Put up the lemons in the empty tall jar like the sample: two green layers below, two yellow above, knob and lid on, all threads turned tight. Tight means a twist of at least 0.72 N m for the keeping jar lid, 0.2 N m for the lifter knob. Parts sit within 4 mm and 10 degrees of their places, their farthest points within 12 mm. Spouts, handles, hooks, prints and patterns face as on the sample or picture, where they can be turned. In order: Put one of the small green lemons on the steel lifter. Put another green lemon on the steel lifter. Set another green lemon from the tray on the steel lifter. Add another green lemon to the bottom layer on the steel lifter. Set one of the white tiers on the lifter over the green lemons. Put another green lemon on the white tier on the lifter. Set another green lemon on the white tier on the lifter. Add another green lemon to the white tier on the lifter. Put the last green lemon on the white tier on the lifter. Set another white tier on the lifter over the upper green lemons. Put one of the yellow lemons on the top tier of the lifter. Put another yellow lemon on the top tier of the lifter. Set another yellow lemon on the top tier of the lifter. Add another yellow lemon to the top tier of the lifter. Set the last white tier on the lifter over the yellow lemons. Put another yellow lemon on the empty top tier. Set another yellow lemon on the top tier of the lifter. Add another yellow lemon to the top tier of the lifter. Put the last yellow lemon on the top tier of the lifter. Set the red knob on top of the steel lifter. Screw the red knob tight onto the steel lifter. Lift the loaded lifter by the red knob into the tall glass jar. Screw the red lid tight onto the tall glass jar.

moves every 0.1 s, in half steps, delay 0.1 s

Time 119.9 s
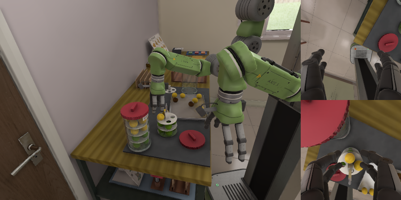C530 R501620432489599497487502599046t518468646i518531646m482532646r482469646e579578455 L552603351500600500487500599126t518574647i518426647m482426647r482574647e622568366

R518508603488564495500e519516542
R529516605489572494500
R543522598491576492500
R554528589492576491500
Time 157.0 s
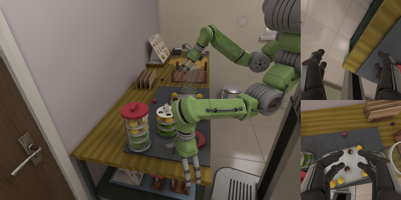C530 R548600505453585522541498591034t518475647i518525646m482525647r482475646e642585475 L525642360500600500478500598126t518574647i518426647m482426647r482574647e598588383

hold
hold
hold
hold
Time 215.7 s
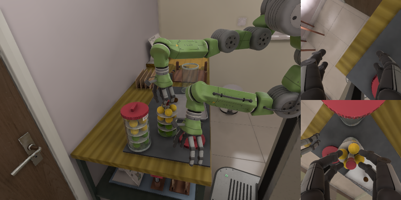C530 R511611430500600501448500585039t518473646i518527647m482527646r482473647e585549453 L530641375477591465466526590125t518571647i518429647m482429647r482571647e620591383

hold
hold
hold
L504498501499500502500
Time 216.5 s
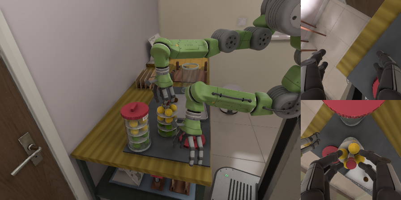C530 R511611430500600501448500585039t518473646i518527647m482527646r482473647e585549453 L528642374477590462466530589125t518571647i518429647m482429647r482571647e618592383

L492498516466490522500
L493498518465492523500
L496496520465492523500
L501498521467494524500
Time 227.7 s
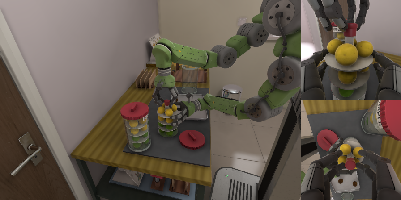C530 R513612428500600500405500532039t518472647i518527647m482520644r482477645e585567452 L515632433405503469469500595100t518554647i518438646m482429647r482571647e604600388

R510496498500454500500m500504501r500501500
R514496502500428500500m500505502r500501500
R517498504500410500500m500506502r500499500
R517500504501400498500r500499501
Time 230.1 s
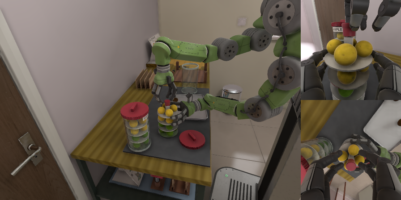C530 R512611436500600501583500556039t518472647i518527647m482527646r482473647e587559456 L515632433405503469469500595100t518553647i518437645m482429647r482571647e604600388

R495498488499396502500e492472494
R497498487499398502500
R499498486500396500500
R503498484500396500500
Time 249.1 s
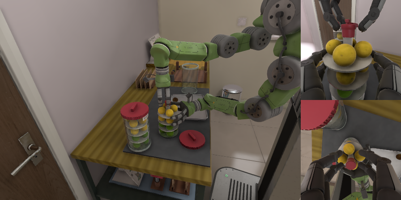C530 R511611431500600499494501600039t518473646i518527646m482527646r482473647e585555453 L515632433405503469469500595100t519551647i518435645m482429647r482571647e604600388

hold
hold
hold
Rt500505500i500495500m500495500r500505500
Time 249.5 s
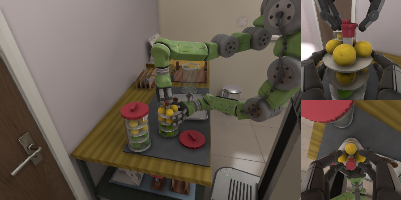C530 R511611430500600499481501598039t518473646i518527646m482527646r482473647e585554453 L515632433405503469469500595100t519551647i518435645m482429647r482571647e604600388

R503500503
Rr500505500
R504500501500504500500t500505500i500495500m500495500r500505500
R503498503500522500500i500495500m500495500r500505500
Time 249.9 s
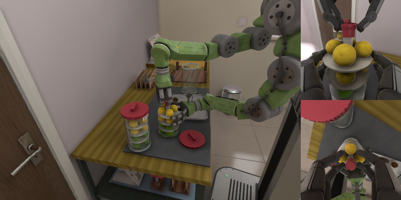C530 R511612431500600499481501598029t518478646i518523646m482522646r482477647e585555453 L515632433405503469469500595100t519551647i518435645m482429647r482571647e604600388

R502498507500544500500t500501500i500499500m500499500r500502500
R504500514501570498500t500506497i500490496m500489496r500511496
R507500516501592498500t500513494i500480491m500477490r500522490
R508498515502602501500t500518492i500474487m500471486r500529486
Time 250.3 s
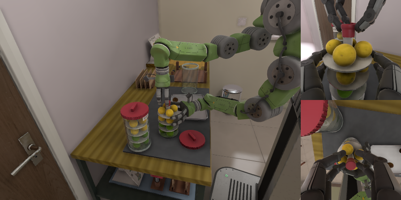C530 R511612432500600499523500597017t518483645i518516645m482520646r482479647e585556454 L515632433405503469469500595100t519551647i518435645m482429647r482571647e604600388

R511498515502604501500t500514494i500480490m500471486r500530486
R515498513500606500500t500506498i500491496m500473488r500527488
R517498511500606500500t500500501i500500501m500481493r500519493
R518498507500606500500t500492503i500510505m500491498r500509498
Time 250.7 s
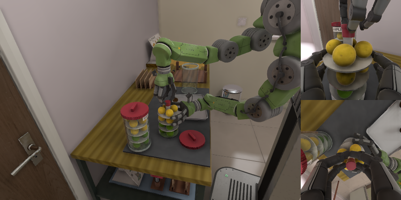C530 R513612435499600500585500552000t518492642i518503640m482519646r482481646e587561455 L515632433405503469469500595099t519551647i518435645m482429647r482571647e604600388

R519498505500606500500t500490504i500515507m500498501r500502501
R518498500500606500500
R518500497500604500500t500496502m500496500r500504500
R517502496498604499500i500502501
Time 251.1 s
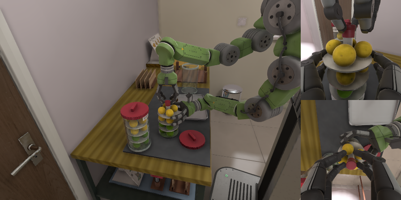C530 R517612436499600500597501474019t518482646i518517646m482521647r482479647e589566456 L515632433405503469469500595100t519551647i518435645m482429647r482571647e604600388

R516500493498604499500m500494499r500505499
R513500490501598498500r500505499
R509500489501590498500m500493499r500506499
R508500491500576500500m500492499
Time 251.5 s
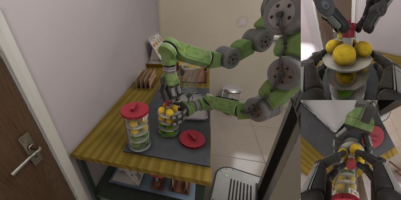C530 R519612434500600501553501415020t518482646i518518647m482521647r482480647e591569455 L515632433405503469469500595100t519551647i518435645m482429647r482571647e604600388

R506500492500566500500r500506499
R503500490500570500500m500491498r500507498
R502502488500582500500
R500502487500592500500m500490497r500508498
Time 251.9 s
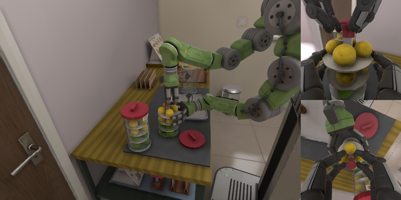C530 R520612431500600501500501400020t518482646i518518647m482521648r482480648e591570454 L515632433405503469469500595100t519551647i518435645m482429647r482571647e604600388

R497500487500600500500
R495500488500606500500m500489496r500508497
R491502490500608500500r500509497
R489502494500606500500m500489496
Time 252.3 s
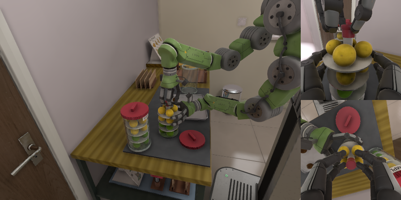C530 R519612428500600501430501428020t518482646i518518647m482520648r482480648e589570452 L515632433405503469469500595100t519551647i518435645m482429647r482571647e604600388

R488500495499604502500m500489496r500510497
R488500498499604502500m500488496r500511496
R489500501500600500500
R490500502500578500500r500511496
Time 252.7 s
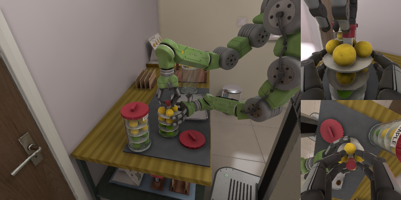C530 R516612427500600500400500499020t518482646i518517647m482520647r482480647e587569451 L515632433405503469469500595100t519551647i518435645m482429647r482571647e604600388

R495500503499554502500m500487495r500512496
R499500504499530502500
Rr500513496
Rm500486496
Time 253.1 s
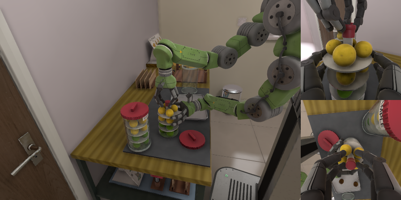C530 R514612427500600500406500533020t518482646i518517647m482519647r482480647e585567451 L515632433405503469469500595100t519551647i518435645m482429647r482571647e604600388

Rr500514496
Rt500497500i500504500m500490496r500510496
Rt500491501i500510500m500496497r500504497
Rm500498497r500502497
Rt500494500m500499497r500501497
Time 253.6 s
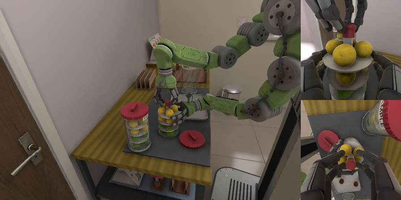C530 R514612427500600500406500533030t518477647i518523647m482520646r482479646e585567451 L515632433405503469469500595100t519551647i518435645m482429647r482571647e604600388

Rm500500498r500500498
Rm500502499r500500499
R503496500500496500500m500503500r500499500
R506496499500478500500m500504501r500498501
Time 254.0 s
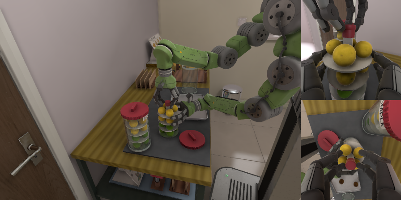C530 R514612427500600500406500533039t518473647i518527647m482522644r482478644e585567451 L515632433405503469469500595100t519551647i518435645m482429647r482571647e604600388

R508496499500456500500m500505502r500497501
R516498500500430500500m500504502r500497501
R520500501500408500500r500497502
R517500504500398500500r500497501
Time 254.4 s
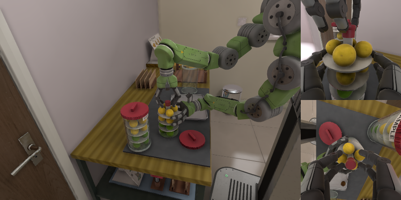C530 R516612427500600500400500492039t518473647i518527647m482526646r482475645e586568451 L515632433405503469469500595100t519551647i518435645m482429647r482571647e604600388

R516498508500396500500
R515498510500396500500
R514498512500394500500
R513500513500394500500
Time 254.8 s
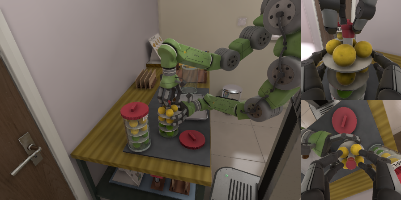C530 R519612429500600500435500424039t518473647i518527647m482527646r482472646e589571452 L515632433405503469469500595100t519551647i518435645m482429647r482571647e604600388

R510500516500396500500
R504498517500396500500
R500498516500394500500
R496498515502394501500
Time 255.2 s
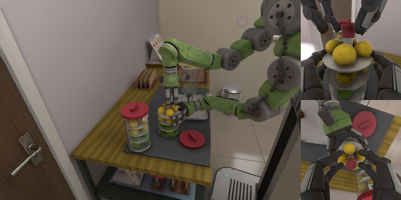C530 R520612432500600500510500400039t518473647i518527647m482527646r482472646e591571454 L515632433405503469469500595100t519551647i518435645m482429647r482571647e604600388

R493500512502396501500
R492500506501396498500
R491498505500394500500
R490496502500394500500
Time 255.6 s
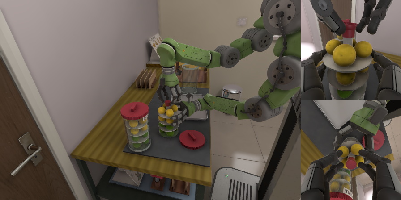C530 R518612434500600500578500438039t518473647i518527647m482527646r482472646e590568455 L515632433405503469469500595100t519551647i518435645m482429647r482571647e604600388

R492498501502396501500
R494498498499394502500
R495500496500394500500
R495500496500396500500
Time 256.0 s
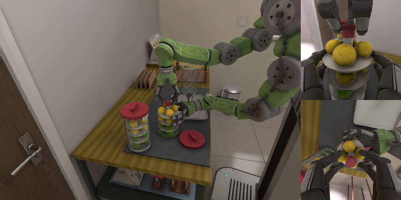C530 R515612434500600500599500513039t518473647i518527647m482527646r482472646e588564455 L515632433405503469469500595100t519551647i518435645m482429647r482571647e604600388

R498498493499396502500
R502498494499394502500
R504498495500394500500
R504498495502396501500
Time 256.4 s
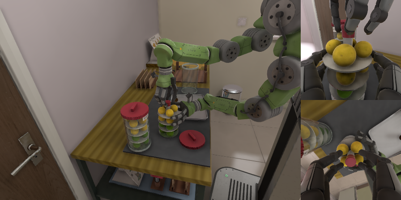C530 R514612432500600500560500580039t518473647i518527647m482527646r482472646e588561454 L515632433405503469469500595100t519551647i518435645m482429647r482571647e604600388

R505498494499396502500
R507500498500394500500
R507498501500394500500
R507498501500398500500
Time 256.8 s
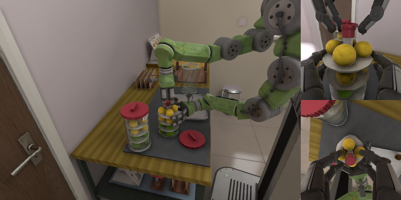C530 R515612432500600500484500599039t518473647i518527647m482527646r482472646e589558454 L515632433405503469469500595100t519551647i518435645m482429647r482571647e604600388

R504498501500404500500
R502498501500422500500
R504498501500446500500
R504498501500472500500
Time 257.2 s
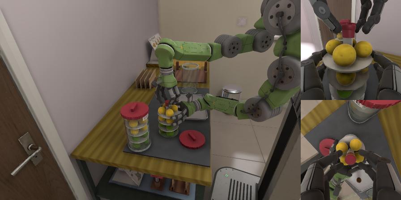C530 R515612432500600500428500569039t518473647i518527647m482527646r482472646e589555454 L515632433405503469469500595100t519551647i518435645m482429647r482571647e604600388

hold
hold
Rt500509500i500491500m500491500r500510500
Rt500520499i500484497m500485498r500515498
